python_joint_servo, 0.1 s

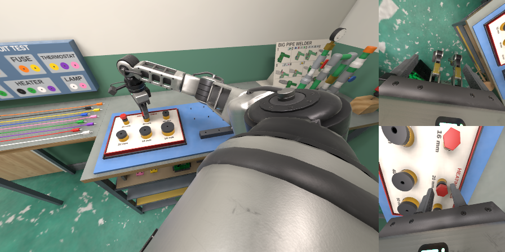R joints 61 42 -51 77 -115 102 134, 525 -304 837, 0 0 -100, 95 -32 0, 41. L joints 116 40 -86 111 116 -102 74, 361 136 1057, 0 0 -100, 0 -100 0, 110. Torso joints 340. Base. Head -53 46. Camera 88 -65 1214, 42 -56 -72, -80 -60 0
right.servo_j([1.070, 0.726, -0.893, 1.342, -2.016, 1.781, 2.338])
right.gripper.move(0.041)
left.servo_j([2.016, 0.705, -1.498, 1.935, 2.025, -1.777, 1.291])
left.gripper.move(0.110)
torso.move(0.340)
base.move(0.000, 0.000, 0.000)
head.move(-0.931, 0.800)

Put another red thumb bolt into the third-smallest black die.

right.servo_j([1.097, 0.740, -0.935, 1.344, -1.983, 1.766, 1.968])
head.move(-0.929, 0.800)
